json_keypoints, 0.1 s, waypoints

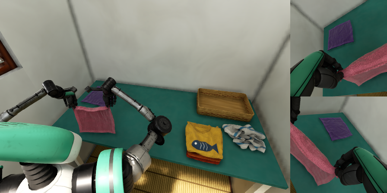R 527 -140 1046, -13 11 -98, 99 11 -12, 0, tips 16 49 120, 21 60 126, 3 56 125, -12 50 122, -28 52 110. L 558 71 1046, -11 1 -99, -99 12 11, 0, tips 18 -47 122, 21 -61 127, 3 -52 124, -13 -49 122, -27 -50 110. Base. Camera -174 -298 1651, 78 -9 -62, -14 -99 -4
{"right": {"points": [542.6, -153.1, 1163.9, 516.7, -140.6, 1046.9, 536.5, -138.4, 1044.5], "thumb": [16.1, 49.3, 120.2], "index": [21.2, 60.2, 126.3], "middle": [3.4, 55.5, 125.1], "ring": [-12.1, 49.9, 122.0], "little": [-28.0, 52.4, 109.5]}, "left": {"points": [571.5, 70.2, 1165.5, 548.6, 72.0, 1047.3, 568.3, 69.7, 1045.1], "thumb": [18.0, -47.1, 121.5], "index": [21.3, -61.3, 127.2], "middle": [3.2, -51.8, 124.1], "ring": [-12.5, -48.9, 121.6], "little": [-27.5, -50.0, 109.6]}, "base": [0.0, 0.0, 0.000]}

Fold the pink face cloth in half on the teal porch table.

{"right": {"points": [591.2, -160.2, 1124.0, 566.2, -147.7, 1006.9, 586.0, -145.7, 1004.6], "thumb": [20.8, 76.8, 102.8], "index": [19.3, 33.9, 114.1], "middle": [4.4, 44.4, 119.2], "ring": [-12.1, 51.2, 122.0]}, "left": {"points": [619.8, 62.2, 1135.6, 598.1, 65.0, 1017.2, 617.8, 62.5, 1015.2], "thumb": [21.3, -78.9, 101.4], "index": [18.9, -32.3, 113.7], "middle": [4.8, -43.5, 119.1], "ring": [-12.5, -49.6, 121.6], "little": [-27.3, -51.0, 109.6]}, "base": [0.0, 0.2, 0.000]}
